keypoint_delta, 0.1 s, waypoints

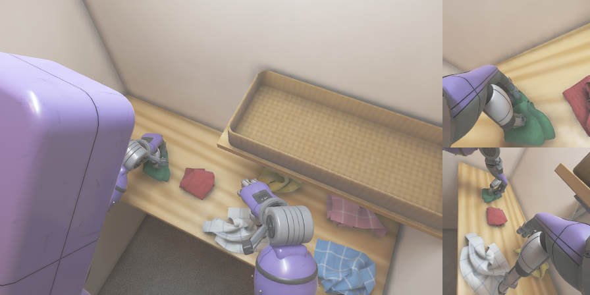R 36 785 258, 0 100 0, -40 0 92, 96, tips 15 -12 123, 21 106 124, 4 107 125, -13 107 122. L -241 919 483, 0 100 -6, -11 -6 -99, 32, tips 15 -22 124, 21 -68 125, 4 -68 125, -12 -69 122. Base. Camera 1748, -4 87 49, 100 5 0

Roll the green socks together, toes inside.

R500500501t500500500i500500500m500500500r500500500 L500498498500502503502498518t501505500i500496500m500496500r499496500 B500500500
